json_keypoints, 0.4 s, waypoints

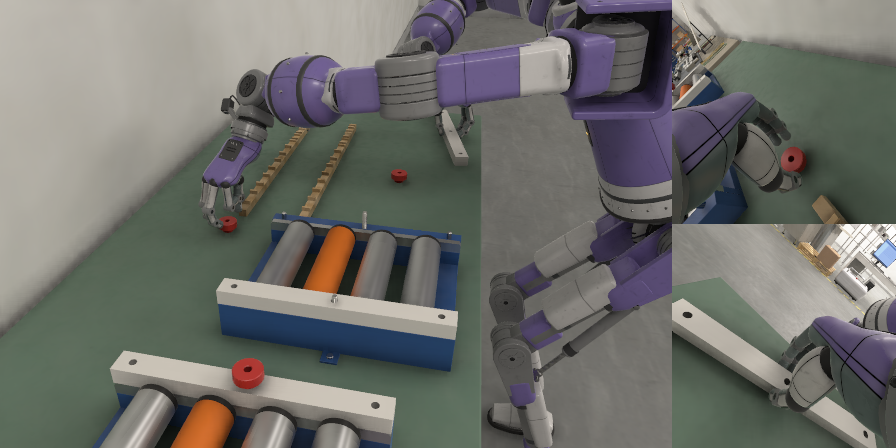R 298 -253 821, 0 0 -100, -97 -24 0, 25, tips 15 26 124, 21 66 125, 4 66 125, -12 65 122. L 680 297 838, 0 0 -100, -32 -95 0, 45, tips 15 -17 125, 23 -77 126, 7 -77 125, -10 -40 66. Base. Camera 303 1131 1345, 18 -84 -51, -98 -21 1
{"right": {"points": [298.0, -252.8, 941.1, 319.6, -247.8, 821.1, 275.9, -258.7, 821.2], "thumb": [15.0, 26.3, 124.1], "index": [20.7, 66.3, 125.3], "middle": [4.4, 66.2, 125.4], "ring": [-12.4, 65.4, 121.9]}, "left": {"points": [679.6, 297.8, 957.7, 669.5, 266.4, 837.8, 690.3, 328.2, 837.7], "thumb": [15.0, -16.9, 124.7], "index": [23.4, -76.9, 125.9], "middle": [6.5, -77.3, 125.2], "ring": [-9.6, -40.3, 65.8]}, "base": [0.0, 0.0, 0.000]}

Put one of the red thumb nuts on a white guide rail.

{"right": {"points": [297.4, -252.1, 941.1, 312.2, -249.6, 821.1, 283.1, -256.9, 821.1], "thumb": [13.1, 44.4, 119.0], "index": [20.2, 56.5, 122.1], "middle": [4.1, 61.4, 123.3], "ring": [-12.0, 61.7, 120.9]}, "left": {"points": [680.4, 297.6, 941.7, 671.5, 272.2, 821.8, 688.3, 322.4, 821.7], "thumb": [15.0, -24.1, 123.2], "index": [23.4, -72.5, 124.9], "middle": [6.5, -73.6, 124.7], "ring": [-9.6, -40.3, 64.9]}, "base": [-0.1, -0.2, 0.000]}
